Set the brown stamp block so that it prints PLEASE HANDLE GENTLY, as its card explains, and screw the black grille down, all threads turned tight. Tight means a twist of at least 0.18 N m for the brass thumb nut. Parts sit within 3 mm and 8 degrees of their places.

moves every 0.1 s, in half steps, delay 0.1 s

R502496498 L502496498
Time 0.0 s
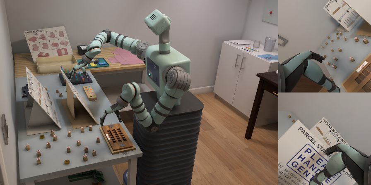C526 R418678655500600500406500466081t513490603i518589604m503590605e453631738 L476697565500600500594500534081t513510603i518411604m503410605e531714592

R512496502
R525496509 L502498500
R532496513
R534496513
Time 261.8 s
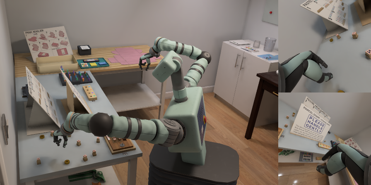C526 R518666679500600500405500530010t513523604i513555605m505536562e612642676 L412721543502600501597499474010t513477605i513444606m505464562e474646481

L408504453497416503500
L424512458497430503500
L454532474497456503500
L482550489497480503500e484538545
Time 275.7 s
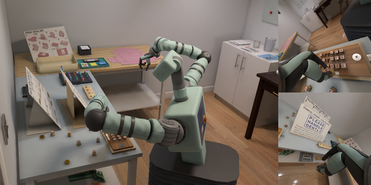C526 R518666680500600500405500530010t513523604i513555605m505536562e612642677 L473719584494598483444483419004t512474604i513451606m506462556e467654500

L548498569491560490500e507522617
L540498557491548492500e512536599
L534500544492540494500e513548582
L524504530494530495500e513544561
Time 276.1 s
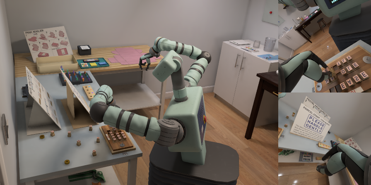C526 R518666680500600500405500530010t513523604i513555605m505536562e612642676 L483719599493597477414483452004t512474604i513451606m506462556e467660526

L517506520497520497500e512532545
L509504508499510498500e508514525
hold
Lt502495499
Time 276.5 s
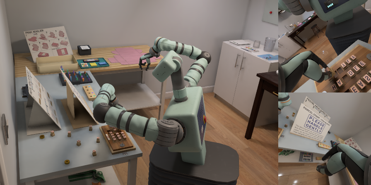C526 R518666680500600500405500530010t513523604i513555605m505536562e612642676 L486720603493597476408484464004t512474604i513451606m506462556e469666535

L501496497
hold
hold
hold
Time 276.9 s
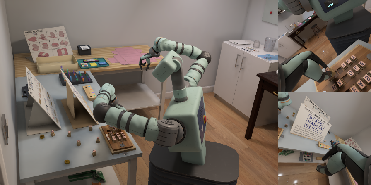C526 R518666680500600500405500530010t513523604i513555605m505536562e612642677 L486720603492597476408484464004t514474604i513451606m506462556e469666535

hold
hold
L501498496
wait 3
L503516495501504502500
L505534494501508502500t500494499
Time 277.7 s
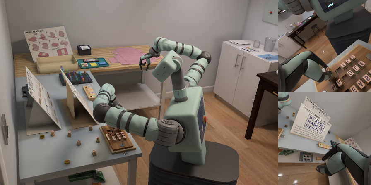C526 R518666680500600500405500530010t513523604i513555605m505536562e612642677 L486720603492597476408484464004t514474604i513451606m506462556e469666535

L505532494
L503522497
L501512497
L502506499
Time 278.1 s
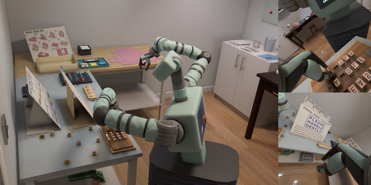C526 R518666680500600500405500530010t513523604i513555605m505536562e612642677 L486727602491597477407483467004t513474605i513451606m506462556e469671535

L503502503
L504498505502500499500
L502496499511500496500
L500498494520500492500
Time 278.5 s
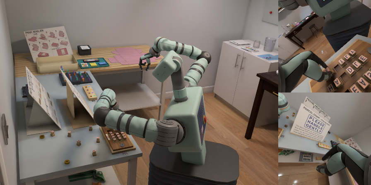C526 R518666680500600500405500530010t513523604i513555605m505536562e612642676 L487729603491597477407484467004t513474605i513451606m506462556e470672536

L496500489524500490500
L496502487524500490500
L498504488520500492500
L498506488517500493500
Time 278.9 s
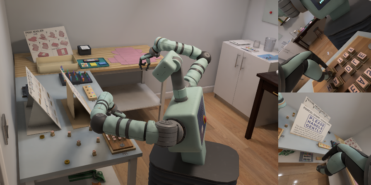C526 R518666679500600500404500530010t513523604i513555605m505536562e612642677 L486729602497600494406495465004t513474605i513451606m506462556e467677527

L500504492511500495500
L500504494
hold
hold
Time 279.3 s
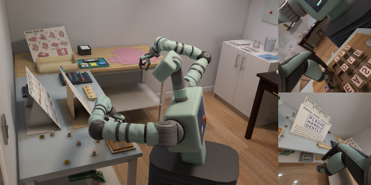C526 R518666680500600500405500530010t513523604i513555605m505536562e612642676 L486731601501600502406502465004t513474605i513451606m506462556e466682522

hold
Lt500497499i500503499
Lt500499500i500500501
Lt500501500i500499500
Lt500502500i500499499
Lt500503500i500498499
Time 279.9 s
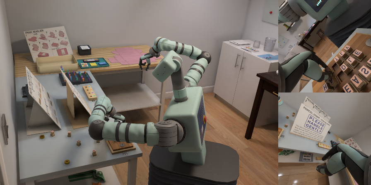C526 R518666680500600500405500530010t513523604i513555605m505536562e612642677 L486731601501600502406502465006t513474605i513450607m506462556e466682522

Lt500503500i500497500
Lt500504500i499496500
Li500497500
hold
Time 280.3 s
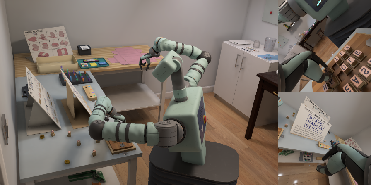C526 R518666680500600500405500530010t513523604i513555605m505536562e612642676 L486731601501600502406502465010t513477605i513447606m506462556e466682522

Lt501503500
L499484496
L494458495500496500500
L474444483500482500500t500503500e492460475
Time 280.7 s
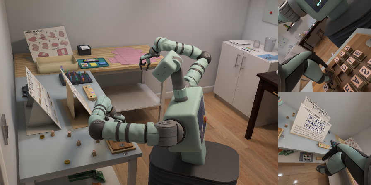C526 R518666680500600500405500530010t513523604i513555605m505536562e612642677 L486730601501600502406502465012t513479604i513445606m506462556e466681522

L443444463500460500500t499499500i499498500m500500502
L415454449499444498500t499497500i499499500m500501504
L400464441499434498500t499496500
L393470439497428499500m500501503
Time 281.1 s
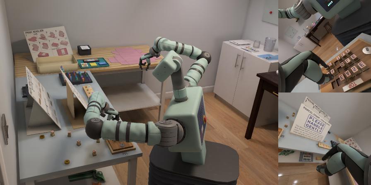C526 R519666680500600500404500530010t513523604i513555605m505536562e612642676 L474719594501600502419502441013t513479604i513444606m506463558e464673510

L393472439497426499500m500500502
L393472437498428501500m500500502e512472431
L393472437498428501500e514468443
L393472437498428501500m500500502e515470454
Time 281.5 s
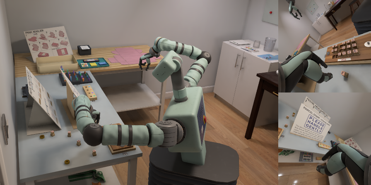C526 R518666680500600500405500530010t513523604i513555605m505536562e612642676 L450713581501600501463501407010t513477604i512444606m506464561e466667492

L393472439499428503500e513472467
L393470439499428503500e512470477
L393472437499428503500
L396472440499428503500
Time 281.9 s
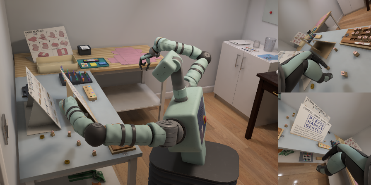C526 R518666679500600500405500530010t513523604i513555605m505536562e612642676 L426707567501600501518500402010t513477605i512444606m506464563e469660484

L399474443498430501500
L406476447499436503500
L419478454499444503500
L431480460499452503500
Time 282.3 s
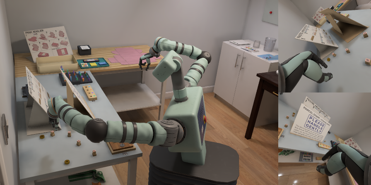C526 R518666679500600500405500530010t513523604i513555605m505536562e612642676 L403702555501600501564500424010t513477605i512444606m506464563e469656485

L444484469497462503500
L462488478497474503500
L485492492499488503500
hold
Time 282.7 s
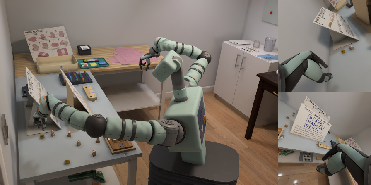C526 R518666679500600500405500530010t513523604i513555605m505536562e612642676 L390699547501600500584500446010t513477605i512444606m506464563e468654490

L504498499
hold
B501495500
B502483500
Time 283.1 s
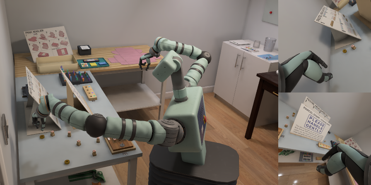C526 R518666679500600500405500530010t513523604i513555605m505536562e612642676 L390699547500600500585500447010t513477605i512444606m506464563e468654490

B504468500
B506458500
B506457500
B505464500
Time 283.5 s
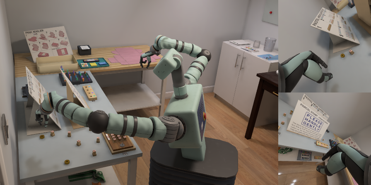C526 R520665691500600501405500530010t513523604i513555605m505536562e614642689 L392699559500600500585500447010t513477605i512444606m506464563e470654503

B503479500
B503489500
B507485500
B514473500
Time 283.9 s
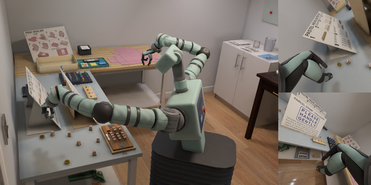C526 R522666703500600500405500530010t513523604i513555605m505536562e616642700 L394699571500600500585500447010t513477605i512444606m506464563e472654513

B519464499
B520462499
B516469499
B508484500
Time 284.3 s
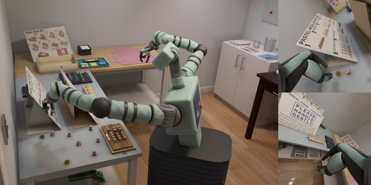C526 R519667720500600500405500530010t513523604i513555605m505536562e613642715 L390699588500600499584500446010t513477605i512444606m506464563e469654530

hold
hold
hold
hold
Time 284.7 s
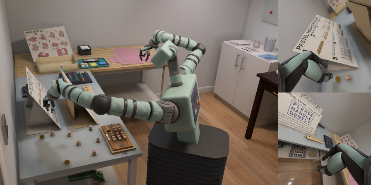C526 R519665721500600501405499530010t513523604i513555605m505536562e613642719 L390698589500600501585501447010t513477605i512444606m506464563e468654532

hold
hold
hold
hold
